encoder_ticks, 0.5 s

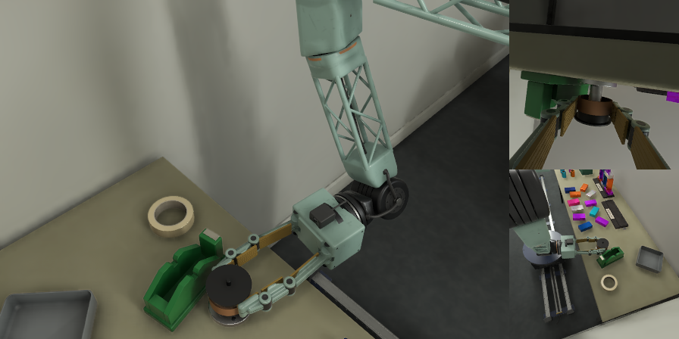R joints -12 82 125 110 96 155, 548 429 56, 16 99 -7, -99 16 0, 69. Torso joints 242. Camera 241 676 742, 51 -48 -71, -69 -73 0
1915,2979,3473,3302,3138,3807,69,242

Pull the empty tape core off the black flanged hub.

1913,2996,3459,3304,3139,3804,68,242
